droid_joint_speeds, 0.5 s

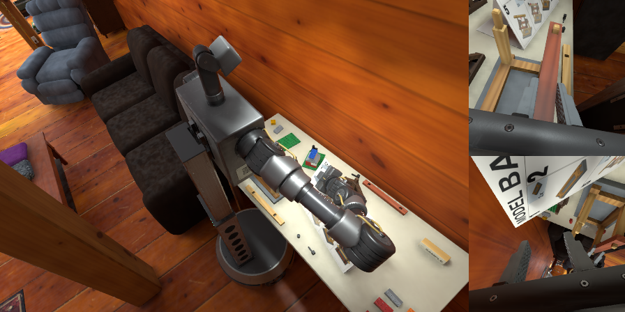R joints 38 76 -84 130 -13 -2 2, 345 -229 1039, 28 77 -57, -81 -13 -58, 49. L joints 7 48 -75 127 -17 -23 -162, 177 58 931, 5 -81 -58, -100 -6 0, 26. Torso joints 920. Base. Camera -173 -739 2105, 19 61 -77, 85 -50 -19

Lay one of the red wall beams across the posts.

[0.00, 0.00, 0.00, 0.00, 0.00, 0.00, 0.00, 0.55, 0.01, -0.01, 0.00, -0.02, -0.01, 0.03, 0.00, 0.51, 0.000, 0.000, 0.000, 0.000]
